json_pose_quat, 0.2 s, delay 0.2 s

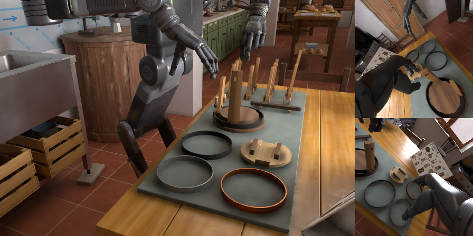R 370 -317 1092, 0 1 -100, 87 49 0, 96, tips 15 -12 123, 21 106 124, 4 106 125, -13 107 122, -28 104 102. L 369 -16 1085, -2 -9 -100, -38 92 -8, 30, tips 15 -24 124, 24 -69 126, 7 -69 125, -10 -40 66, -21 -39 59. Base. Camera 876 -950 1315, -61 68 -41, 75 66 -2
{"right": {"position": [0.370, -0.317, 1.092], "rotation": [0.002, -0.506, -0.863, -0.002], "gripper": 0.096, "thumb": [0.015, -0.012, 0.123], "index": [0.021, 0.106, 0.124], "middle": [0.004, 0.106, 0.125], "ring": [-0.013, 0.107, 0.122], "little": [-0.028, 0.104, 0.102]}, "left": {"position": [0.369, -0.016, 1.085], "rotation": [0.017, 0.196, -0.979, 0.045], "gripper": 0.030, "thumb": [0.015, -0.024, 0.124], "index": [0.024, -0.069, 0.126], "middle": [0.007, -0.069, 0.125], "ring": [-0.010, -0.040, 0.066], "little": [-0.021, -0.039, 0.059]}, "base": [0.000, 0.000, 0.000]}

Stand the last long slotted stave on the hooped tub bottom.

{"right": {"position": [0.370, -0.317, 1.093]}, "left": {"position": [0.381, 0.081, 1.104], "rotation": [0.054, 0.321, -0.944, 0.057], "index": [0.024, -0.070, 0.126]}}
